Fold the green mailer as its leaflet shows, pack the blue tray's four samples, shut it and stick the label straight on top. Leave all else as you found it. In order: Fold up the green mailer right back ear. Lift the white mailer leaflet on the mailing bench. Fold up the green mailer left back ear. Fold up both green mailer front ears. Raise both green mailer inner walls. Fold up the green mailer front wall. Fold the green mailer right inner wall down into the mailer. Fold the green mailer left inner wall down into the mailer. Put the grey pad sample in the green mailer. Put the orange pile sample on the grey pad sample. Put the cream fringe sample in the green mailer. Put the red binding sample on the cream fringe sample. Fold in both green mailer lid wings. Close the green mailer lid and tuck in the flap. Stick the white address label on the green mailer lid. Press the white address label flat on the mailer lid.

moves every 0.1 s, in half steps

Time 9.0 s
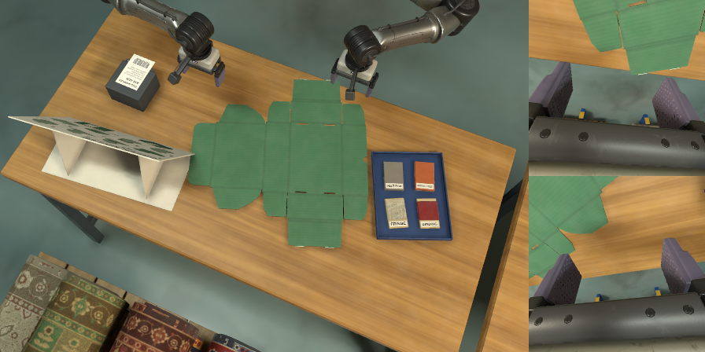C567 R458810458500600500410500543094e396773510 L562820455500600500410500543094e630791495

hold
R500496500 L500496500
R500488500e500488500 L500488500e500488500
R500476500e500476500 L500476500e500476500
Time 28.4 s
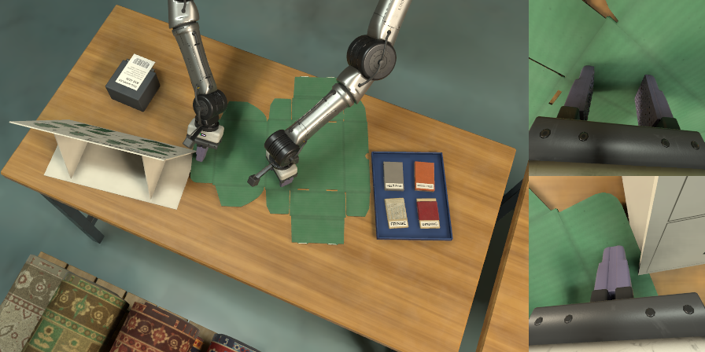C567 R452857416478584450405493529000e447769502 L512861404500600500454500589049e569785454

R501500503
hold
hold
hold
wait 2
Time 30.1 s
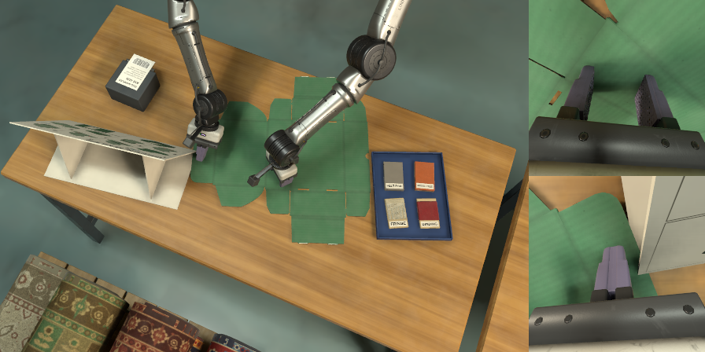C567 R452857416478584450405493529000e447768502 L511861404500600500454500589050e569785454

hold
hold
hold
hold
hold
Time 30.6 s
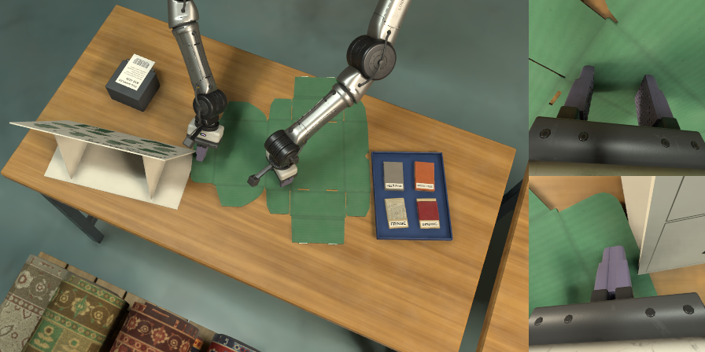C567 R452857416478584450405493529000e447768502 L511861404500600500454500589049e569785454

hold
hold
hold
hold
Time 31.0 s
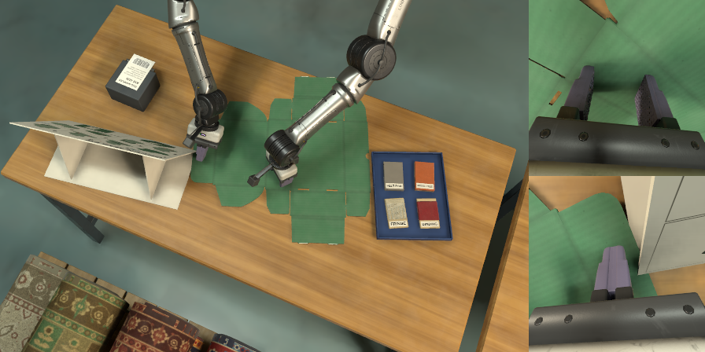C567 R452857416478584450405493529000e447768502 L511861404500600500454500589049e569785454

hold
hold
hold
hold
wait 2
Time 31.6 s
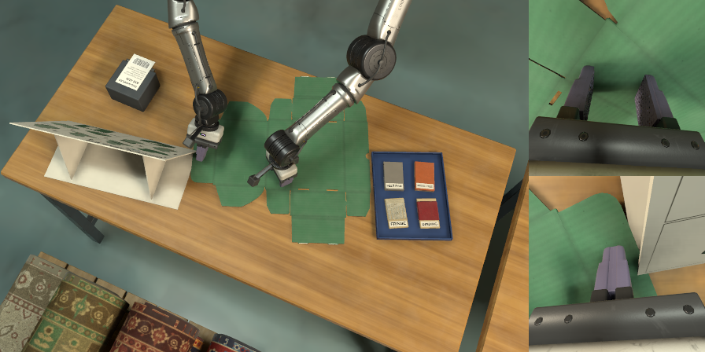C567 R452857416478584450405493529000e447768502 L511861404500600500454500589050e569785454

hold
hold
hold
hold
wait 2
